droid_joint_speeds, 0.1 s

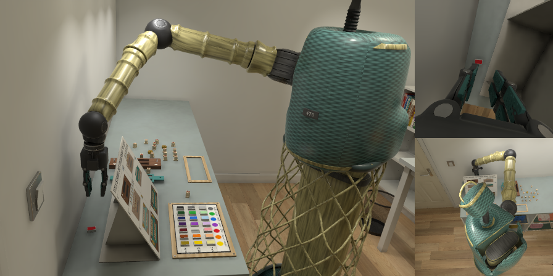R joints 106 45 42 85 -73 -57 -25, 817 -396 175, 0 0 -100, -82 57 0, 34. Torso joints 832. Base. Camera 1267 560 799, -66 -65 -37, -73 68 9

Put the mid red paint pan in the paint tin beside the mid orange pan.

[-0.16, -0.08, -0.03, -0.11, 0.01, 0.15, -0.02, 0.69, 0.001, 0.000, 0.000, 0.00]
